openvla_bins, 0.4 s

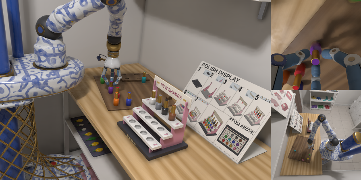R -131 -44 1365, -10 90 43, 86 -14 49, 26, tips 0 -21 147, 18 11 146, -18 11 146. Base. Camera 626, 10 -90 -42

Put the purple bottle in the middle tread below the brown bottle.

128 128 128 128 128 128 29 128 132 128 125 126 128 131 126 128 128 128 128
